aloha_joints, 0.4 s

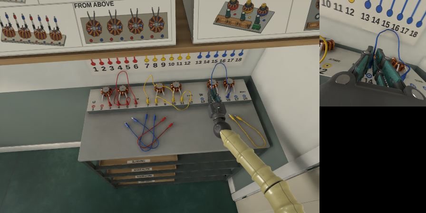R joints 85 59 76 91 -47 25 137, 990 -367 97, 96 27 -1, 27 -96 0, 11. Torso joints 589. Base. Camera 302 -233 965, 53 13 -84, 20 -98 -3
[1.483, 1.028, 1.326, 1.593, -0.826, 0.433, 2.390, 0.09, 0.589, 0.000, 0.000, 0.000]

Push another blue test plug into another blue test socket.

[1.474, 1.032, 1.332, 1.589, -0.845, 0.429, 2.404, 0.06, 0.589, 0.000, 0.000, 0.000]
